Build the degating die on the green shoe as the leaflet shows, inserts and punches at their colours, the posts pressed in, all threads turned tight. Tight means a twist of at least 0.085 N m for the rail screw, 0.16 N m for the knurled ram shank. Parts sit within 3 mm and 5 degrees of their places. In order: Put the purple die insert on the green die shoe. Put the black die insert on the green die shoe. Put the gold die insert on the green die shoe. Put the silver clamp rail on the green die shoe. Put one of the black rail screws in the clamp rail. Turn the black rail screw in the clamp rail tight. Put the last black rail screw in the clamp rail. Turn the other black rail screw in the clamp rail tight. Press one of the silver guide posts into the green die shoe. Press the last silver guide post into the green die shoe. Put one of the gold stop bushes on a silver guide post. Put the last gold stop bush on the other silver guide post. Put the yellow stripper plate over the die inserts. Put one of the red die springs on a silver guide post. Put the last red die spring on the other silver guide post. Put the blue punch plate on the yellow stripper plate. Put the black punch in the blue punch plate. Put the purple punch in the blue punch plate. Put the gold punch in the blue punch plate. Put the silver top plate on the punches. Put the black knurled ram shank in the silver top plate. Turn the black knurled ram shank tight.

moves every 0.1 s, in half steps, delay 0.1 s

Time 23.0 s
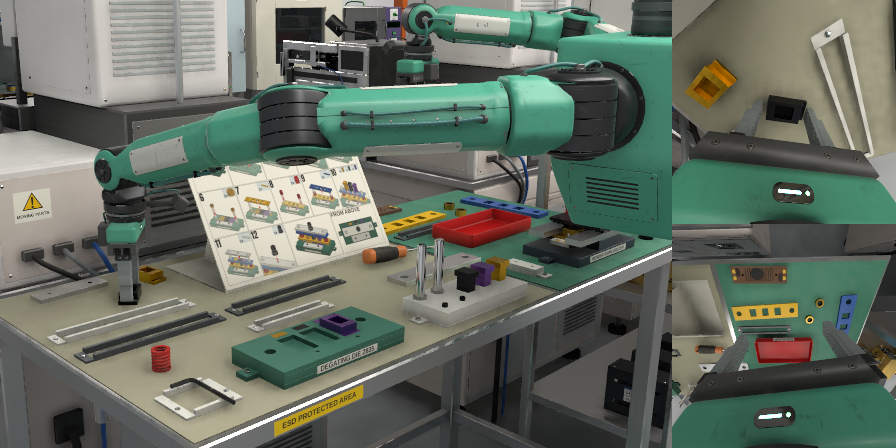C516 R546576738500600500561500579110e638529746 L412631593500600500507500400062e486550542

L502498500500500500490
L502498500500500500490
L502494500500500502490
L504478498
L508456496500498500500
L525442484500494500500
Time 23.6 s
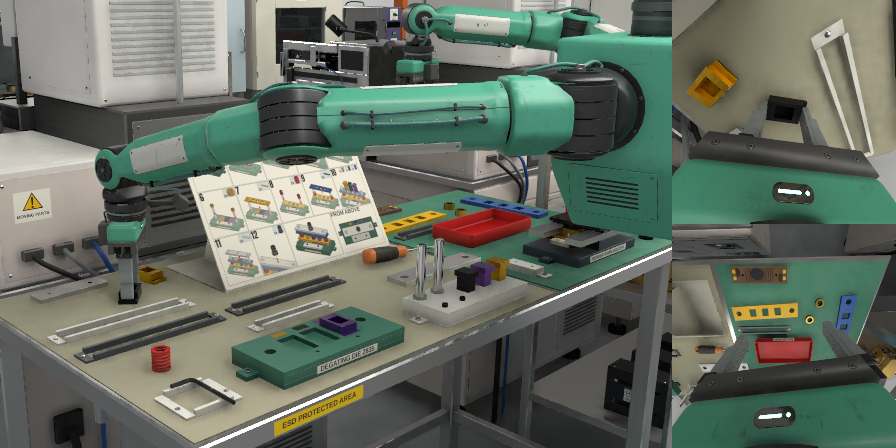C516 R546576738500600500561500579110e638529746 L412630593500600500507500400048e486549541

L548438471500490500500
L570452456500484500500
L583468447500480500500e526470406
L595484440500478498500
L601492438500476498500
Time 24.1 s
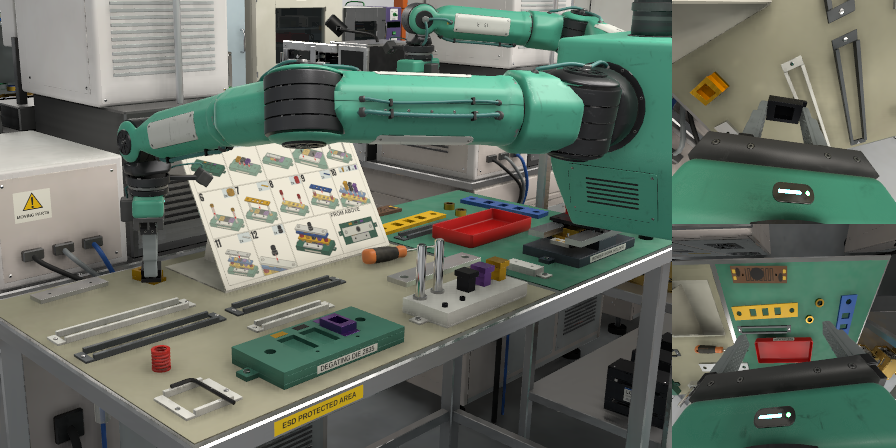C516 R546576738500600500561500579110e638529746 L426618585499600500519500402048e491539520

L604496436500474498500
L606496436502476498500
L606498436500476500500
L606498436500474500500
L606498436500474498500
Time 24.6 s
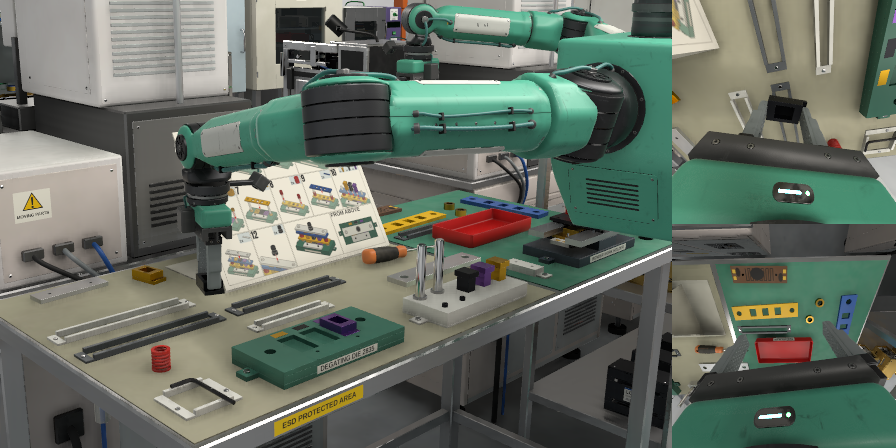C516 R546576738500600500561500579110e638529746 L453617567499600500540501408048e505541492

L606498434500476498500
L606498434500476498500
L604498436500476498500
L597498440500476498500
L585498449500480500500e583528451
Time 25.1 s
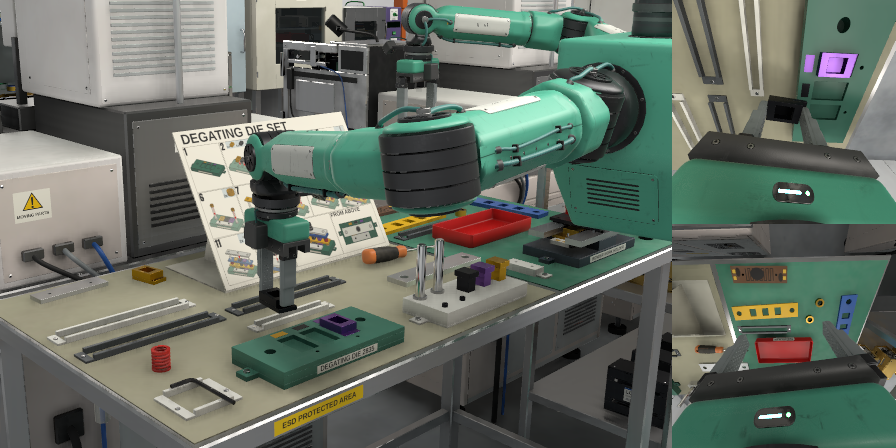C516 R546576738500600500561500579110e638529746 L481617549500600501560501420048e528549469

L558502465500486500500e560526468
L533506480500492498500
L514508491
L504508498
hold
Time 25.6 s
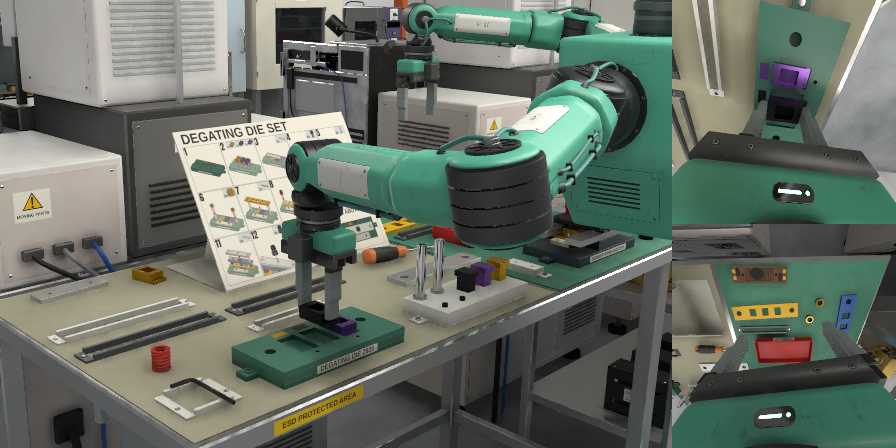C516 R546576738500600500561500579110e638529746 L494619541500600501569500428048e542554461

L504498500
hold
hold
hold
Le492486502
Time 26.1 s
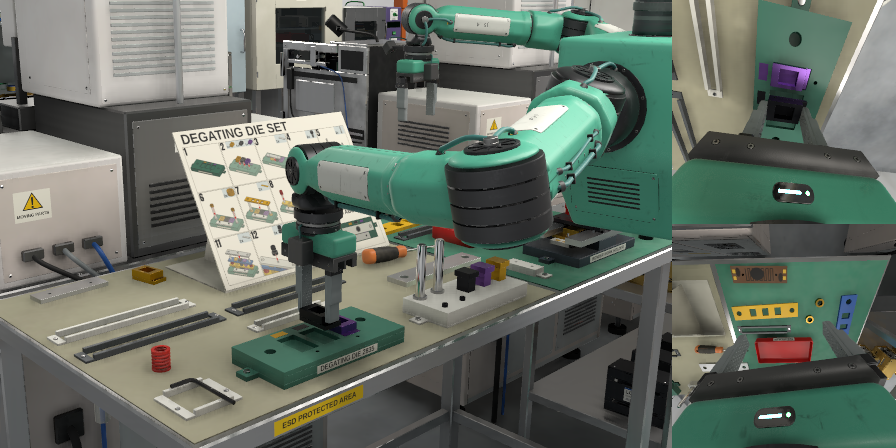C516 R546576738500600500561500579110e638529746 L494619541500600501569500428048e542554461

Le490474503
Le490474503
Le492474500
hold
Re498500500 Le490478505
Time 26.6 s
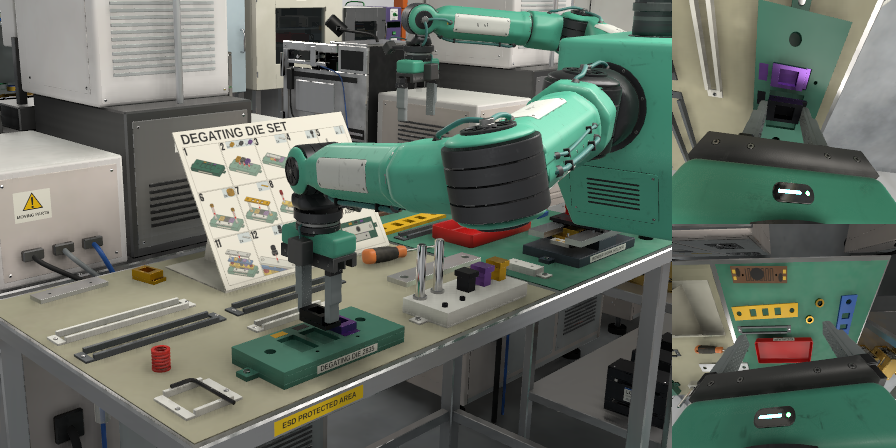C516 R546576738500600500561500579110e638529746 L494619541500600501569500428048e541549461

Re500500500 Le490474505
Le492476506
Le492478506
Le492478504
Le492478504
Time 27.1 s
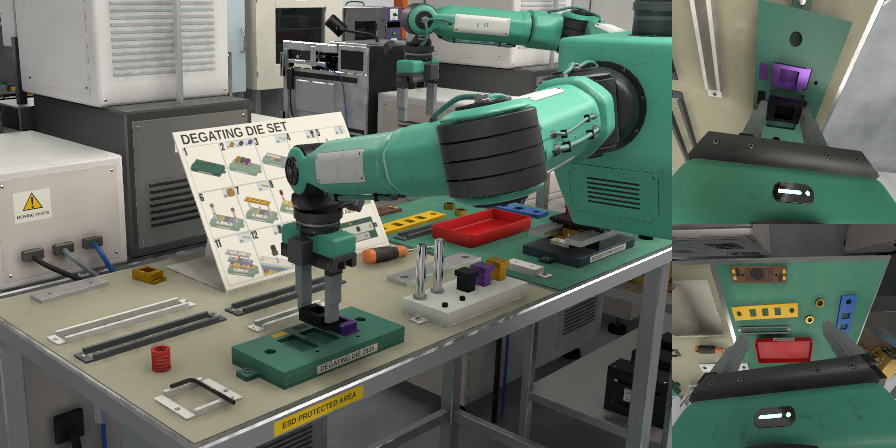C516 R546576738500600500561500579110e638529746 L494619541500600501569500428048e540543462

L502496500500500502500e492480506
Le492480506
L502496500e492484506
Le492480506
Le490478509
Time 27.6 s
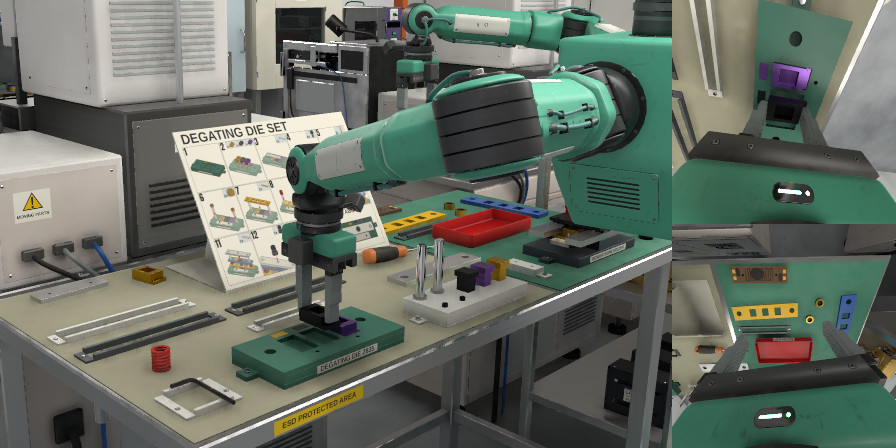C516 R546576738500600500561500579110e638529746 L494619541500600501569501428048e538537463

Le490478509
Le492478506
Le491478511
Le491476511
Le489476513
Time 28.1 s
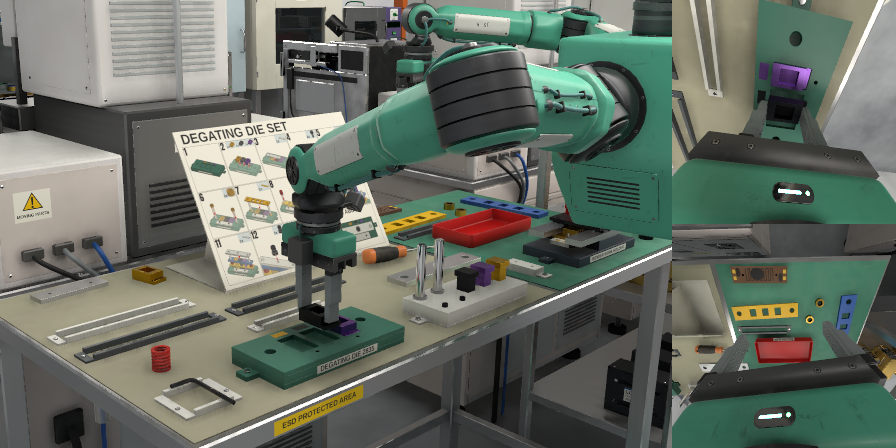C516 R546576738500600500561500579110e638529746 L494619541500600501569501428048e537530465

Le489474513
Le489474515
Le489472515
Le489470515
L502496500
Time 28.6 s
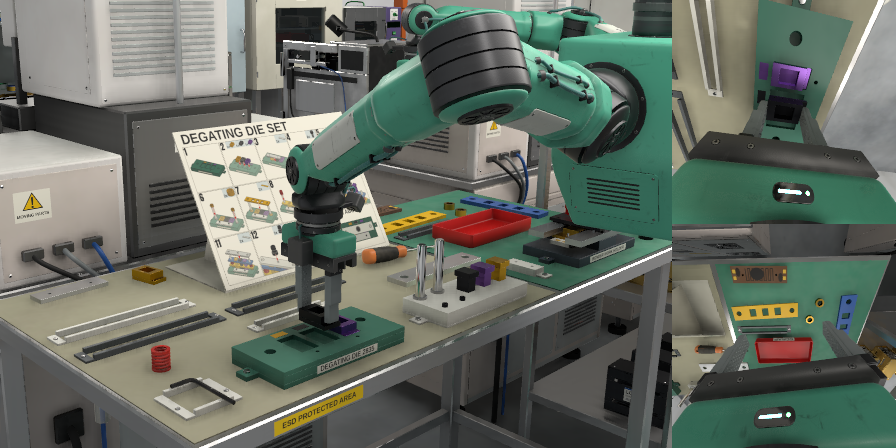C516 R546576738500600500561500579110e638529746 L494620541500600501569500428048e535522468

Le494494506
hold
hold
hold
L502500500
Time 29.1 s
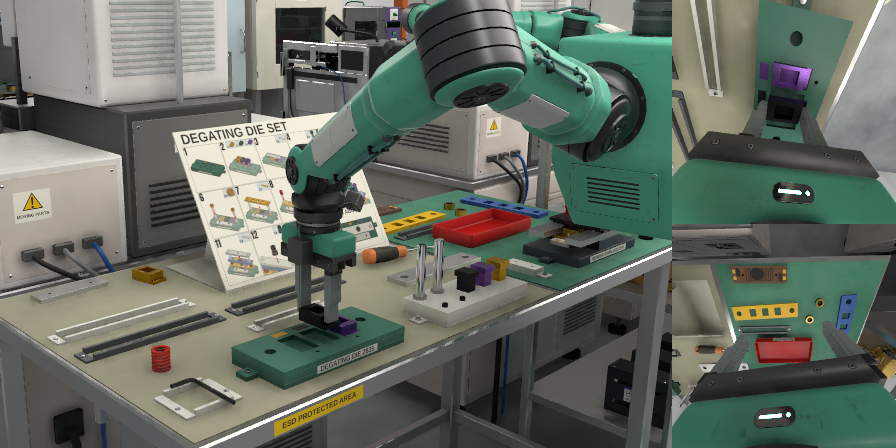C516 R546576738500600500561500579110e638529746 L494619541500600501569501428048e534519470

L502504500
L502508500
L502508500
L504508500
L504508500
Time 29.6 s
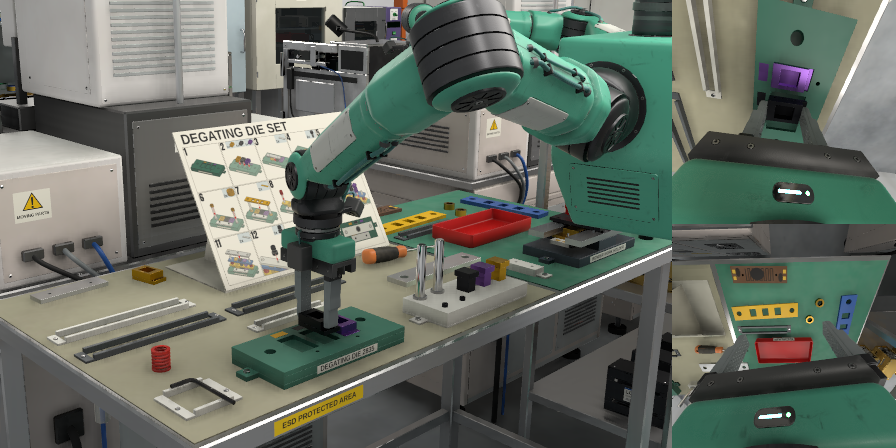C516 R546576738500600500561500579110e638529746 L493622541500600501569501428048e533520470

L502508500
L502508500
L502508500
L504508500
L504504500
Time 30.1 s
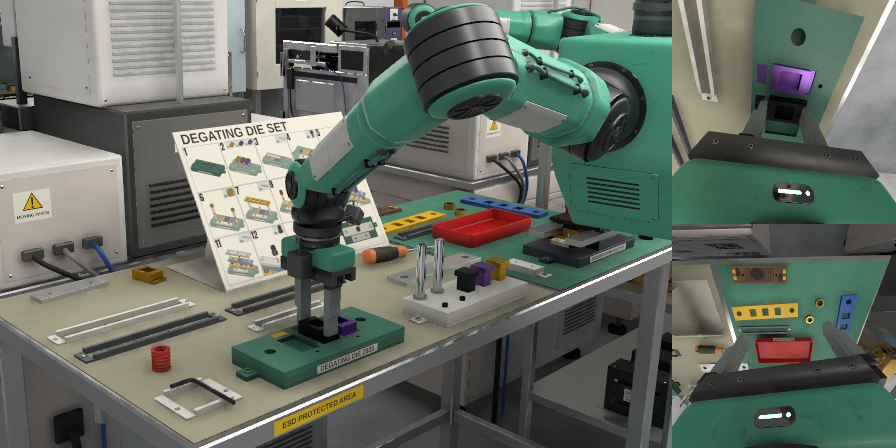C516 R546576738500600500561500579110e638529746 L494625541500600501569501428048e532522470

hold
L502496500
hold
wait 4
L502500500
L504506500
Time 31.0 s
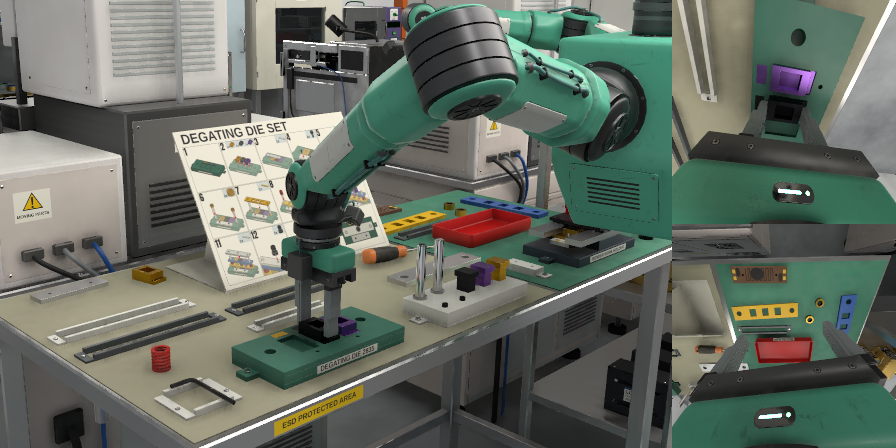C516 R546576738500600500561500579110e638529746 L494625541500600501569501428048e532522470

L502512500
L502516500
L502518500
L502522500500502502500
L502524500
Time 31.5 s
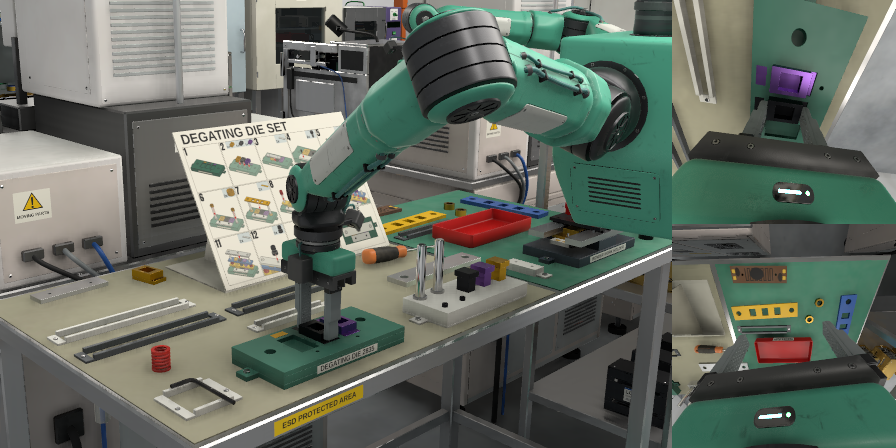C516 R546576738500600500561500579110e638529746 L494626541500600500569501427048e531523470

L502524500500500500500
L504526500
hold
hold
hold
L504512498
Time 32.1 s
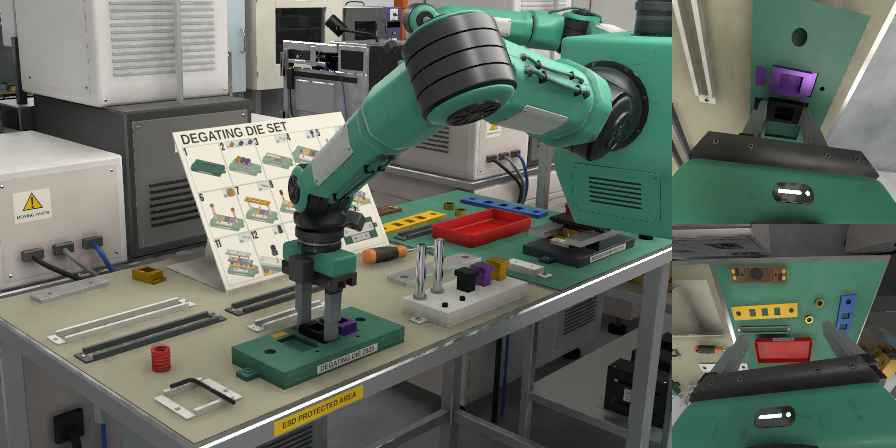C516 R546576738500600500561500579110e638529746 L494627541498600500569501427048e531524470

L504502498502500498510
L504500498502500498509
hold
hold
L502494500
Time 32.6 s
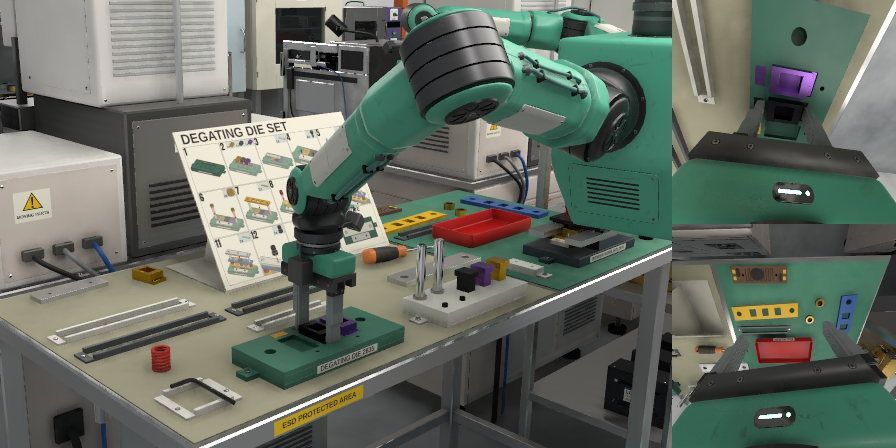C516 R546576738500600500561500579110e638529746 L494627541500600500569501427057e531523470

L500478502
L494460506500500500506
L473450520500496500500
L450452535500492500500
L435468548500488498500
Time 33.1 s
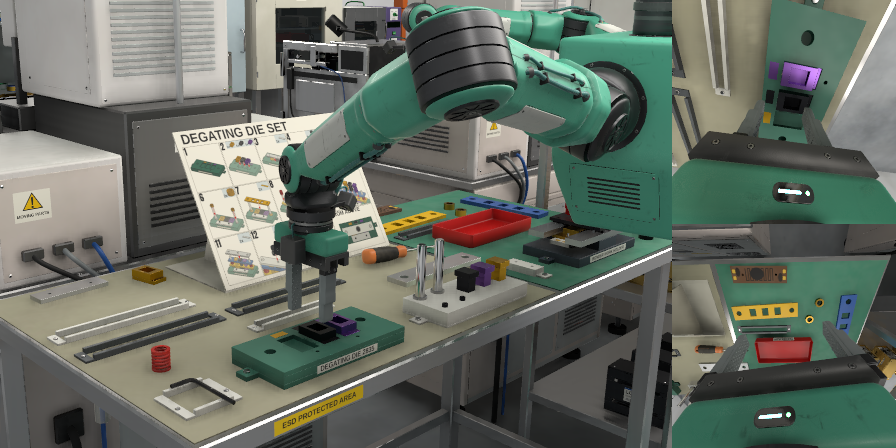C516 R546576738500600500561500579110e638529746 L489618544499600500570501429057e532522470

L429482552502488498500
L442492541502490498500
L464496528500494500500
L483498515
hold
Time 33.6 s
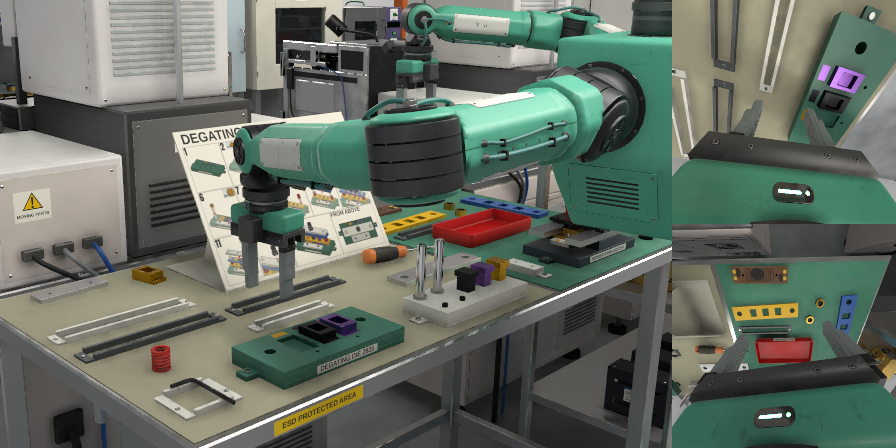C516 R546576738500600500561500579110e638529746 L474615554501600501576500435063e522547474

hold
hold
hold
hold
B502503495
B509511480
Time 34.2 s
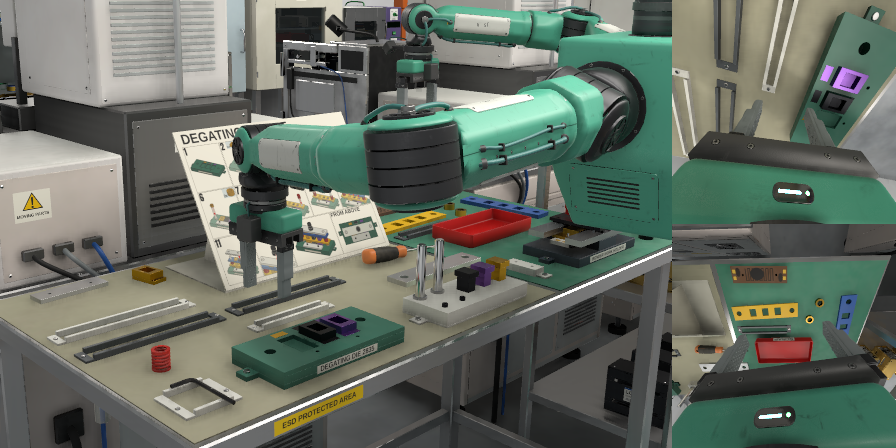C516 R546576738500600500561500579110e638529746 L474615555501600501576500435063e521549474

B517521463
L496502500 B522527452
B522527453
B516521465
B508510482
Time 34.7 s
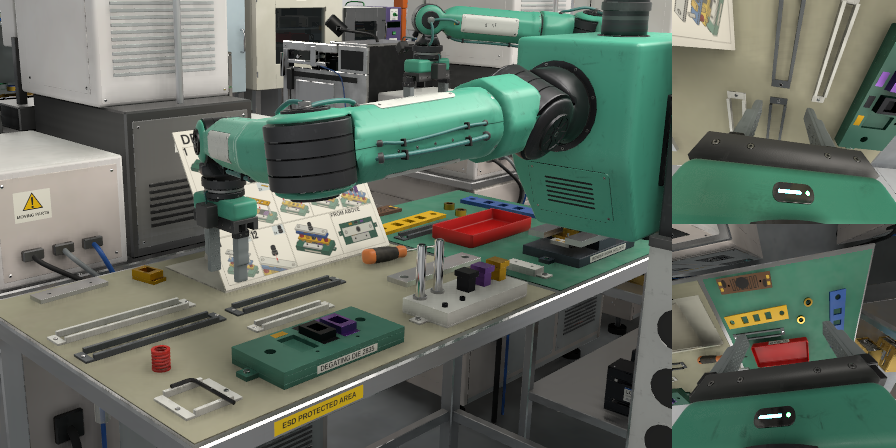C516 R552577746501600500572500570110e645529742 L455616576501600501566500424063e493549488

hold
hold
hold
hold
hold
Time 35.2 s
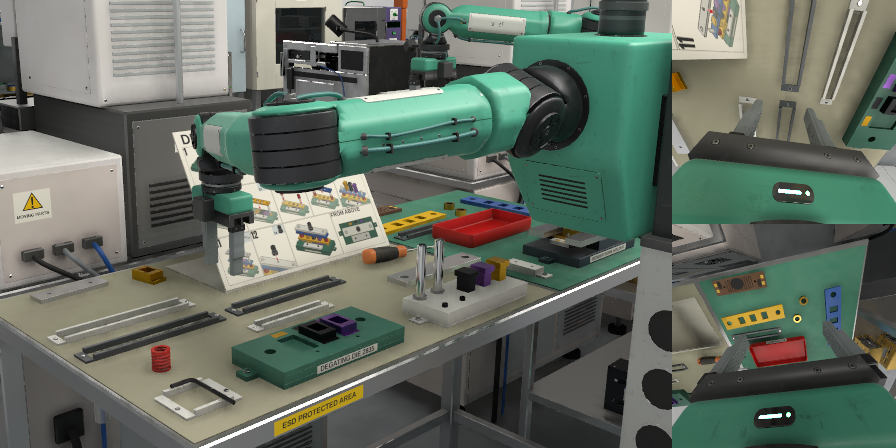C516 R555576747500600500573500568110e647529741 L455615578501600501564500423063e487548492

hold
hold
hold
hold
L496482504
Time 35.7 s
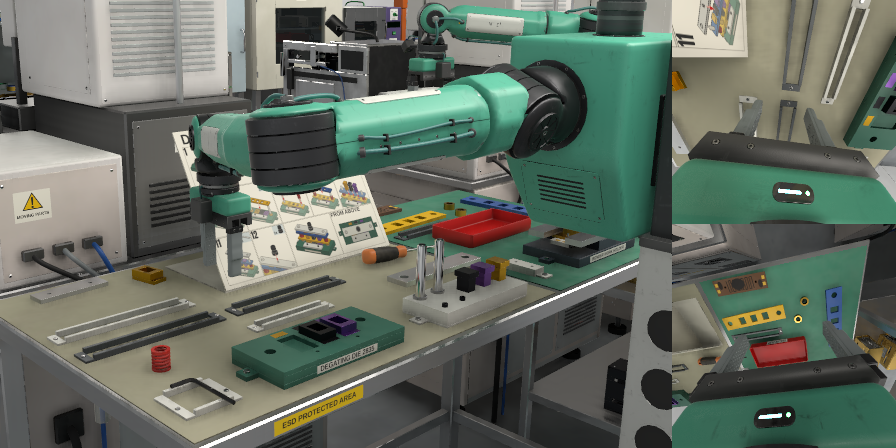C516 R555576747500600500573500568110e647529741 L454615578501600501564500423063e487548492

L489466515502498500500
L470464536504494498500
L449472557506490496500
L434484572506486494500
L427492578506486496500
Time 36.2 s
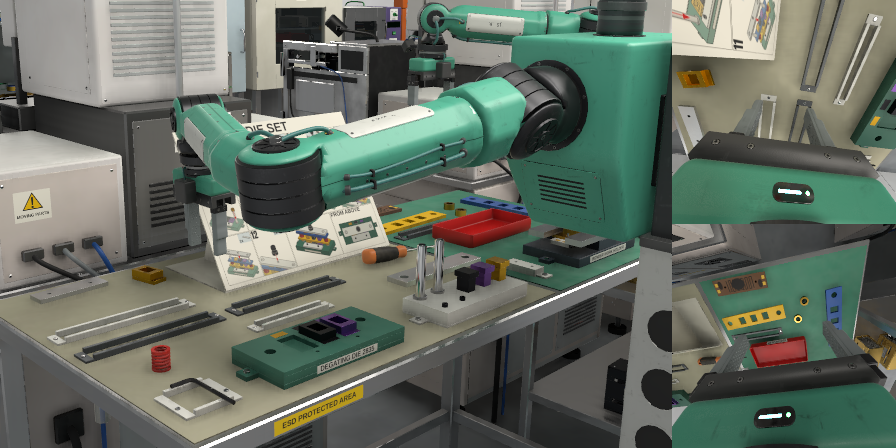C516 R555576747500600500573500568110e647529741 L445608588503600504568501427063e483561499

L425496583506486496500
L423498583508484496500
L425508583508484496500
L428522576506486496500
L440542564504488498500
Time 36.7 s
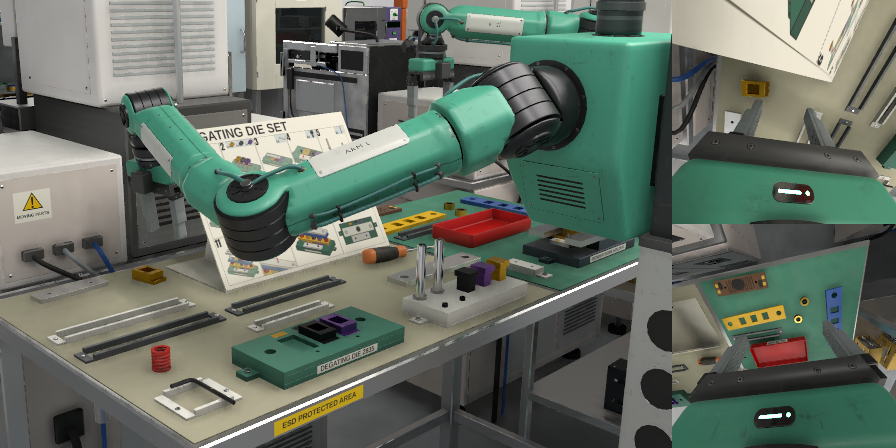C516 R555576747500600500573500568110e647528741 L424609610509599512578500437063e473579528

L453556549504490498500
L472554528
L488542509
L498522498
L502506498
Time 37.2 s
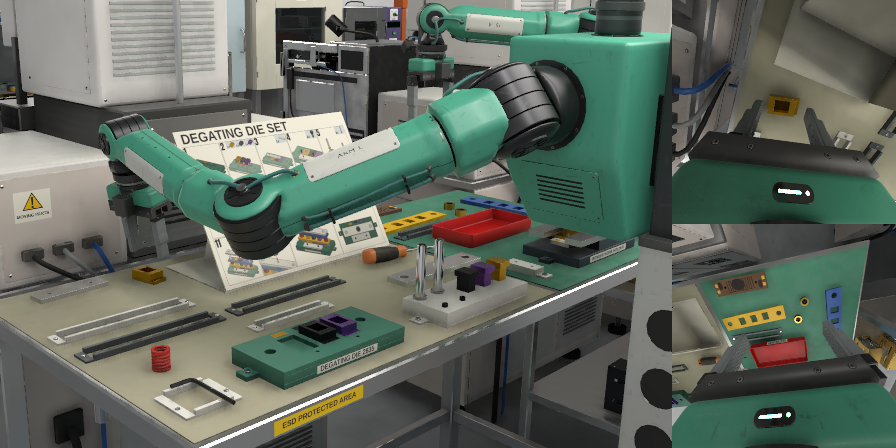C516 R555576747500600500573500568110e647528741 L415622619511598514581499442063e471583544

hold
hold
L500510498500498500500
L498522498
L498530498
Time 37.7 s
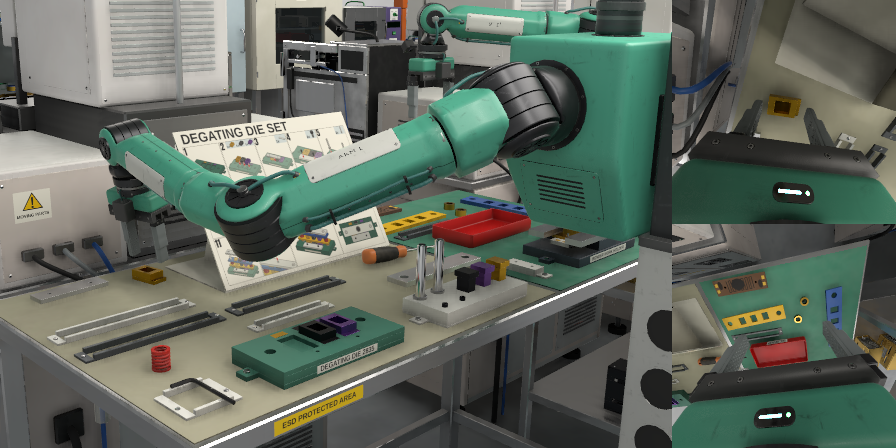C516 R555576747500600500573500568110e647528741 L415624619510598514582500442063e472584543

L500532498
L502526498
L502514498
hold
hold
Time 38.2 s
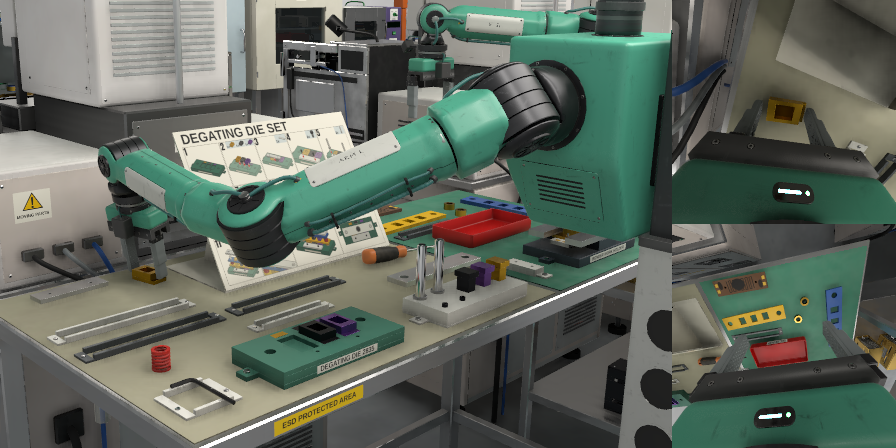C516 R555576747500600500573500568110e647528741 L414630619510598514582500442063e473586544

hold
L502498500500500502460
L502498500500500502460
L504498500500500500460
L504498500500500500490
L504486498500500500490
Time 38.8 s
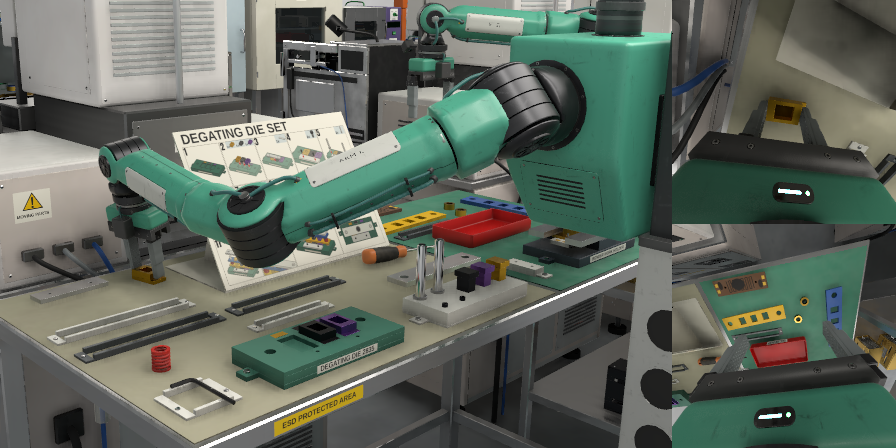C516 R555576747500600500573500568110e647528741 L414630619510598514582500442048e473586543

L504468498500500500490
L509450485
L522440463500502500500
L536446436500504500500
L545462417500504498500
